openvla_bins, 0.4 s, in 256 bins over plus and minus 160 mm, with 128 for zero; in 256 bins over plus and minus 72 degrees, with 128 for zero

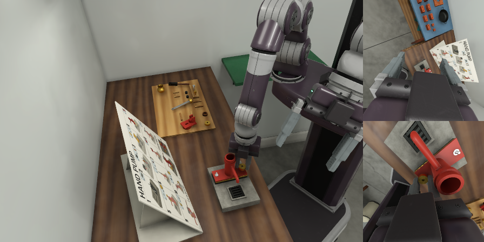R 211 148 945, 8 75 65, -95 -14 28, 24. L 243 59 532, -35 86 38, -89 -44 16, 94. Base. Camera 815, -8 -75 -66

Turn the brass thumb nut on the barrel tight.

131 129 127 132 167 162 1 128 128 128 128 128 128 255 128 128 128
